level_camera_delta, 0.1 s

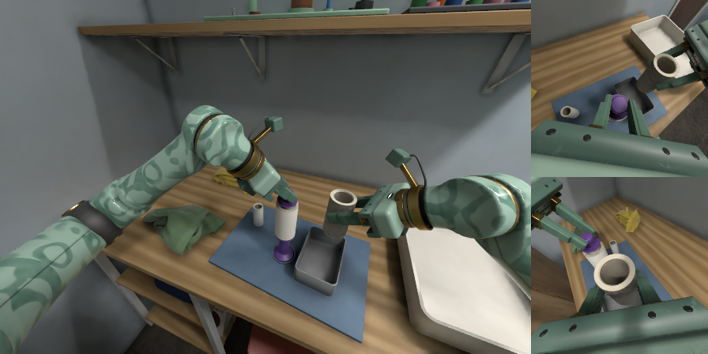R 161 298 309, -58 59 56, 70 -1 72, 50. L 48 274 341, 61 74 27, 40 1 -92, 27. Base. Camera 509, 0 56 83, 100 0 0

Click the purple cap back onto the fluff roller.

R500500500500500500490 L499510500500500501473 B500500500
